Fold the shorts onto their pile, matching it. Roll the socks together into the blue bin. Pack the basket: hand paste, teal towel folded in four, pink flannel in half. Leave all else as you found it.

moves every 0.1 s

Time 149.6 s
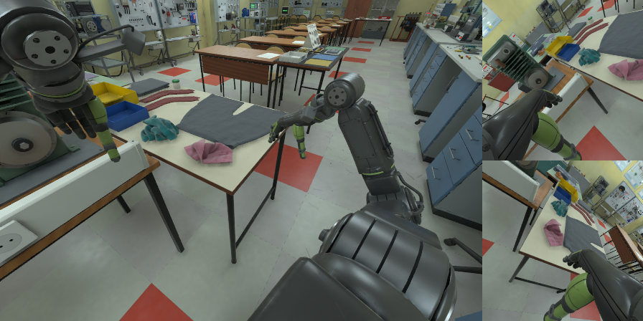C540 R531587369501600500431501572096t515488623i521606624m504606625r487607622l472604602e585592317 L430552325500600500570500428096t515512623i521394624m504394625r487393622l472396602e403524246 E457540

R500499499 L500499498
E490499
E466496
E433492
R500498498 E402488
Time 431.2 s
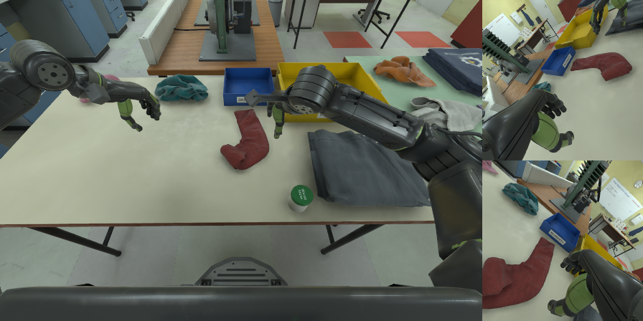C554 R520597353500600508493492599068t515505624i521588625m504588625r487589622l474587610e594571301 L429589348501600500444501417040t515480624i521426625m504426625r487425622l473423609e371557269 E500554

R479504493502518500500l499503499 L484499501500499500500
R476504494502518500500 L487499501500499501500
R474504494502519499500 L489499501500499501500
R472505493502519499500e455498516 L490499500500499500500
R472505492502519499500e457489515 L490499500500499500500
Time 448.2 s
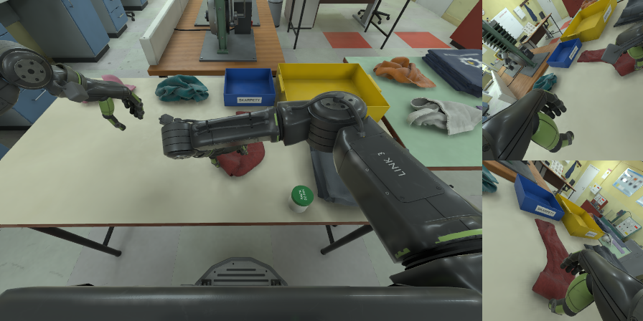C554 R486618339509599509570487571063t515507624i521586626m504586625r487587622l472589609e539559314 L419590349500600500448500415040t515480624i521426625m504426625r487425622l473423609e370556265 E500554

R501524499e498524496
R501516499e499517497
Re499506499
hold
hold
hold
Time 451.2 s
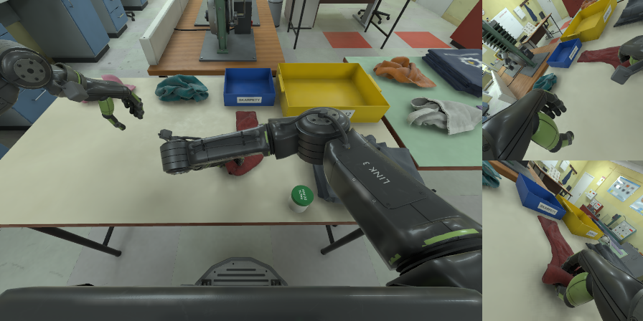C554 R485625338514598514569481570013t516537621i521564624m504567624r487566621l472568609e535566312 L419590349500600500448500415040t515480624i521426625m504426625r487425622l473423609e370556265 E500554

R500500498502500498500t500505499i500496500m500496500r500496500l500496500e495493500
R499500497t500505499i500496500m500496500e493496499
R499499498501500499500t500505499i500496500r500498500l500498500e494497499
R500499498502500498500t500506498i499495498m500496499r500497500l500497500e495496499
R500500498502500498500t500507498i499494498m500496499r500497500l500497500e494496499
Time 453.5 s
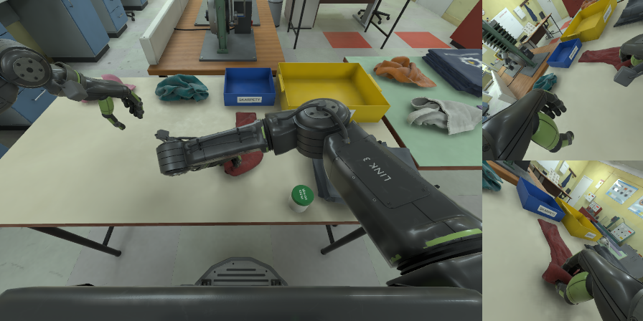C554 R484622337513598514568481571004t516540622i521560625m504560625r488557622l472558609e535562313 L419589349500600500448500415040t515480624i521426625m504426625r487425622l473423609e370556265 E500554

R505486502491499509500e521497504
R505487502490498510500e520488505
R504487503489497510500e521483505
R505488504489496510500e521482504
R507489504488496510500e521482503
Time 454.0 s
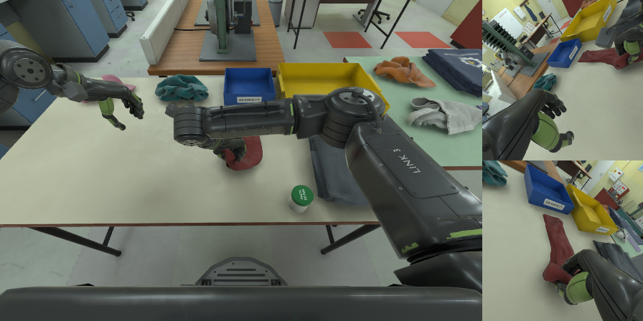C554 R485616338495600494566507575005t516540622i521560625m504560625r488556622l472558609e546557315 L419590349500600500448500415040t515480624i521426625m504426625r487425622l473423609e370556265 E500554

R508491504488496510500
R509491505488496510500
R509492506488495511500
R510494506487495511500
R510497506487495510500
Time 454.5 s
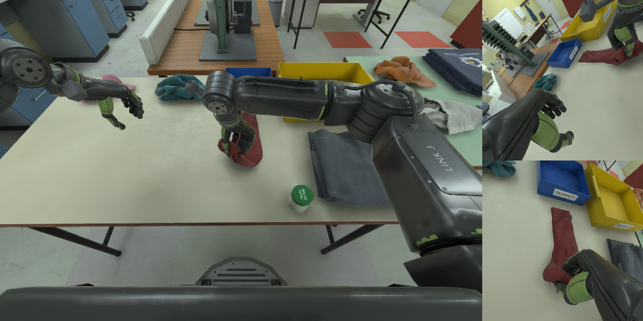C554 R489612341478593470555537575005t517540622i521560625m504559625r488556621l472558609e560555315 L418589349500600500448500415040t515480624i521426625m504426625r487425622l473423609e369556265 E500554

R510499507487495510500
R509500507487495509500
R509502507487494508500
R508503507488494508500
R509504508488494508500
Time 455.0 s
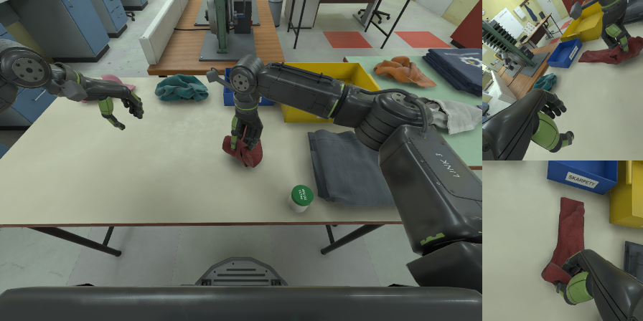C554 R493612344469578446540563567005t517540622i521560625m504559625r488556621l472558609e565560314 L418589349500600500448500415040t515480624i521426625m504426625r487425622l473423609e369556264 E500554

R509505508488494508500
R508505509488494507500
R508506509489493506500t500511496
R508506510491493505500
R508507511491493504500
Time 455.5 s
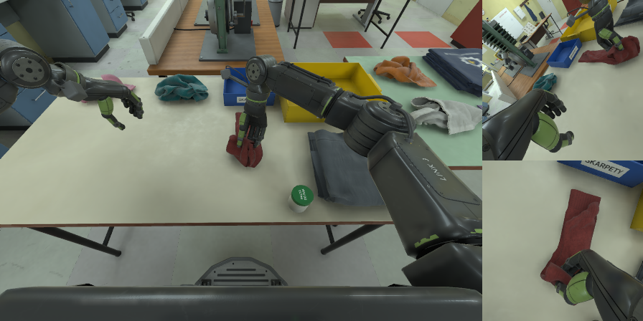C554 R497615349468560427524580555005t517540622i521560625m504559625r488556621l472558609e560564314 L418589349500600500448500415040t515480624i521426625m504426625r487425622l473423609e369556264 E500554

R508508510492493503500r500499500l500499500
R505505505496496502500i499492498
R503501501
R502499499500500500500m501496499
Rt500512496r500499500
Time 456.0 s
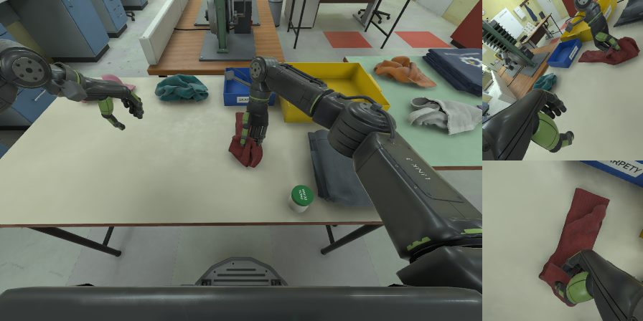C554 R499617351471553420518585550005t517539623i521559625m504559625r487556622l472557609e553565314 L418589349500600500448500415040t515480624i521426625m504426625r487425622l473423609e369556264 E500554

hold
hold
Rt500513495i500492497m500496498r500498500l501499500
R501498500501499500500t500510497i500493498m500497499r500499500l501500500
R501498501t499502499i500498499m500501499r500504500l500505500
R501498501501499500500t498493501i500503500m500505500r500509500l500507500
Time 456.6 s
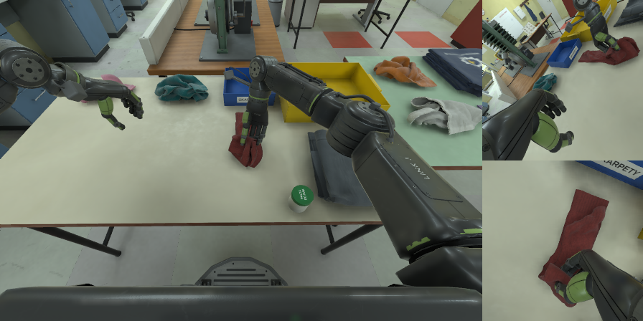C554 R499617352472554420518584551006t517538623i521560625m504559625r487557622l473559609e553564315 L418589349500600500448500415040t515480624i521426625m504426625r487425622l473423609e369556264 E500554

R501498500502499499500t498490501i500505500m500506500r500509500l500507500
R501498500t498490501i500505500l500506500
R501499500501499500500l500504500
R501499500501499500500t500498500i500501500
hold
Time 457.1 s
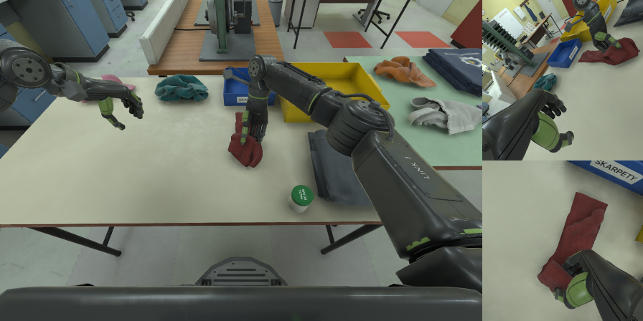C554 R499617353474556421517583553021t515528624i521565625m504565625r487564622l472567609e552564315 L418589349500600500448500415040t515480624i521426625m504426625r487425622l473423609e369556264 E500554

Rt500501500
Rt500501500
Rt500502500r500496500l500496500
Rt501506499i500498500m500499500
Rt501510497i500496499m500498499l500496500
R502499502501500500500t501509497i500496499
R505498513505499499500t500503499i500498500m500499500r500501500l500501500
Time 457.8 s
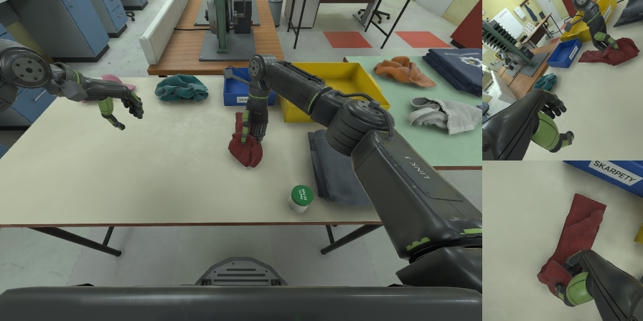C554 R500617354474557422518582554009t516538622i521562624m504563624r487561622l472562609e552564315 L418589349500600500448500415040t515480624i521426625m504426625r487425622l473423609e369556264 E500554

R508497523509498497500t500490502i500507501m500506501r500508500l500508500
R508495523511498496500t499482503i500512501m500511501r500510500l500511500
R508493517513498496500i500512501r500510500l500511500e505489501
R507487510516497496500i500507500r500508500l500508500e522486502
R507482505518497495500t500495500i500503500m500503500r500506500l500505500e529486501
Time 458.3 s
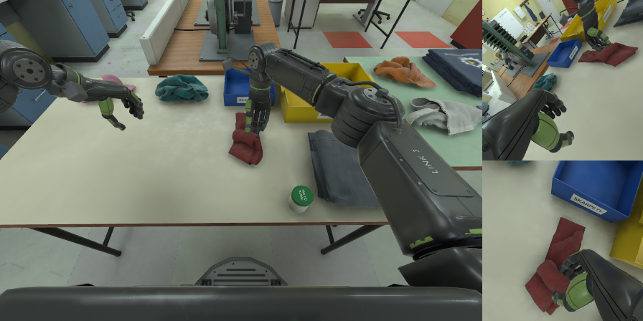C554 R504614364483576437520565573038t515520625i521574626m504574625r487573622l472576609e553558315 L418590349500600500448500415040t515480624i521426625m504426625r487425622l473423609e369556264 E500554

R506479501518497495500t500486500i500513500m500513500r500513500l500514500
R506478499518497496500t500484500i500515500m500515500r500514500l500515499
R508479497518495497500r500513499
R510482496517492498500
R511483495516491498500
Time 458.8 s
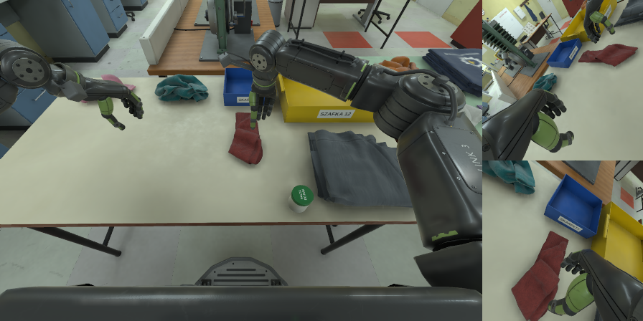C554 R508604365493593465514536592069t515504625i521589626m504589625r487589621l472591608e569551314 L418589349500600500448500415040t515480624i521426625m504426625r487425622l473423609e369556264 E500554

R512484494516492498500r500501500
R513485492515492498500
R513487492514492498500
R513488492513493498500
R512490492512494499500
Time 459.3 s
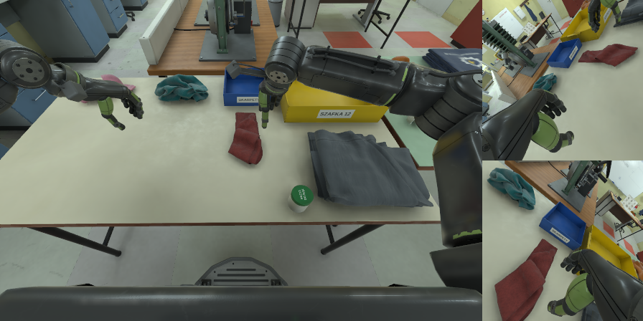C554 R514597363500600491501509600070t515504625i521589626m504589625r487590621l472591608e583548310 L418589349500600500448500415040t515480624i521426625m504426625r487425622l473423609e369556264 E500554

R508494494e512494494
Re504497498
hold
R500499499500500500500
R501500499
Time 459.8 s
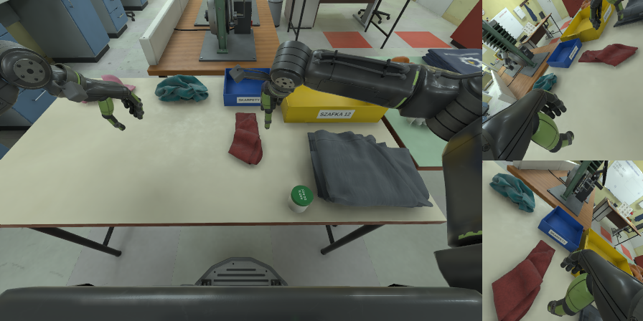C554 R515597362500600495499505600070t515504625i521589626m504589625r487590621l472591608e587547308 L418590349500600500448500415040t515480624i521426625m504426625r487425622l473423609e369556264 E500554

hold
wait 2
Rt500499500i500503499m500501500
Rt500488498i500515496m500509498r500504500l500501500
Rt499475494i500525492m500521495r500515497l499509497
Rt500466486i500533485m500530490r500525493l499517491
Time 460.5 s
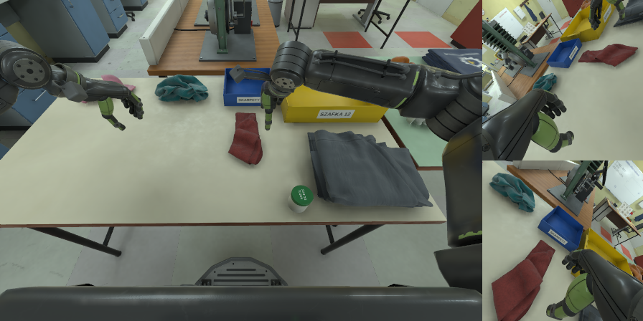C554 R516597362500600495499505600091t514493623i521602622m504598624r487595621l472594608e587547308 L418590349500600500448500415040t515480624i521426625m504426625r487425622l473423609e369556264 E500554

Rt501471484m500528488r500533485l498528480
Rt500483487i500517489r501524488l498527478
Rt501493493m500513492
Rt500498497m500507495r500507495
Rt500501500i500499501m500502499r500502499l500500499
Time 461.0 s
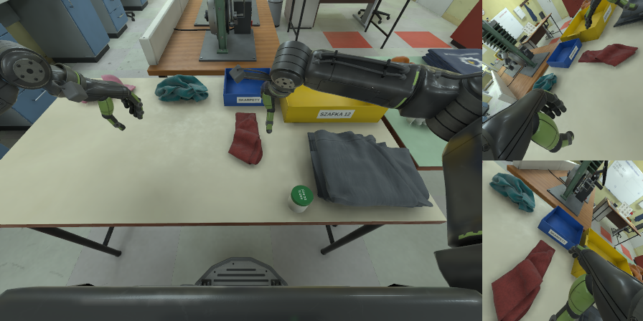C554 R516597362500600495499505600096t515464607i521630607m504629610r488628607l470624584e587547308 L418590349500600500448500415040t515480624i521426625m504426625r487425622l473423609e369556264 E500554

R498501498501501500500t500508508i500488510m500488510r500489509l502489511
R495504497502503500500t500512509m500488510r500488509l502490510
R492506496502505499500t500511508i500487509m500487509r500488509
R490507496502505499500t500509505
R489508496502505500500t500505503i500496503l500497503
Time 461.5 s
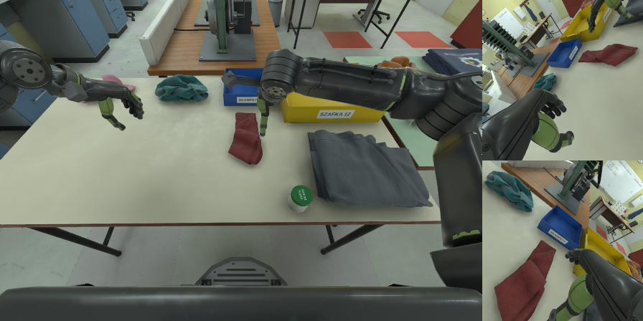C554 R512599361501600498505502600096t515476616i521615618m504615620r488616616l472614594e583548310 L418590349500600500448500415040t515480624i521426625m504426625r487425622l473423609e369556264 E500554

R489509496502505500500t500503502
R489509496502506500500t500496499i500499501m500499501
R488508496503506500500t500494497m500500501
R489509496503506499500t500501500m500501500
R489509495503506499500m500500499
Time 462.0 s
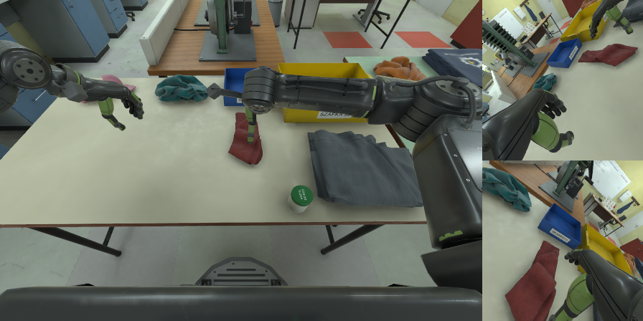C554 R506605360501600502516498599096t515475617i521613620m504614621r488615617l472612597e575551313 L418590349500600500448500415040t515480624i521426625m504426625r487425622l473423609e369556264 E500554

R489508496502506500500t502504502e483501505
R489507496502505500500t501501501e484502504
R490507496503505500500t500501500
R491506496503504500500t499501500
R494506497501503500500
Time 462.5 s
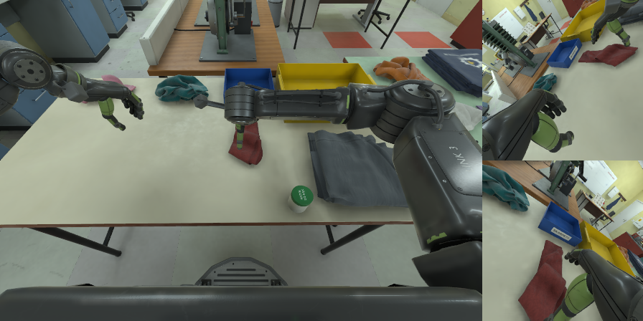C554 R500610358502600507525493596096t516480619i521613620m504614620r488615617l472612597e568554314 L418590349500600500448500415040t515480624i521426625m504426625r487425622l473423609e369556264 E500554

hold
hold
R501500499t500498499i500502499m500502500r500501499l500501499
R501508499t498497498i500503497m500503498r500502498l500503498
R500518499i500503498
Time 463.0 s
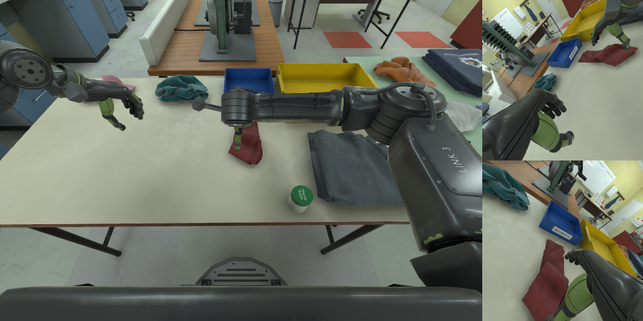C554 R499612358502600507527493596096t515479618i521615619m504615620r488616616l472613596e566555315 L418590349500600500448500415040t515480624i521426625m504426625r487425622l473423609e369556264 E500554

R500522499t500498499m500502499r500502499
R500522498
R500523498e494511500
R500521499
R500512499
